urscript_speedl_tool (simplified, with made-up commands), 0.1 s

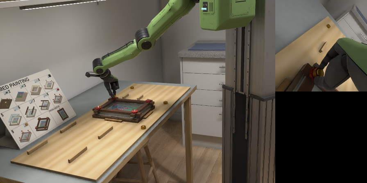R -181 568 1769, 16 99 -5, 31 0 95, 9, tips 14 30 124, 15 63 125, 7 44 63, -10 43 56. Base. Camera 648, -2 30 95, 100 7 0

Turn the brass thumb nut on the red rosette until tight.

speedl(in_tool([0.000, 0.000, 0.000, 0.00, 0.00, 0.00]), a=5)
rq_move(255)
set_thumb([0.000, 0.000, 0.000])
set_index([0.000, 0.000, 0.000])
set_middle([0.000, 0.000, 0.000])
set_ring([0.000, 0.000, 0.000])
set_base([0.000, 0.000, 0.00])
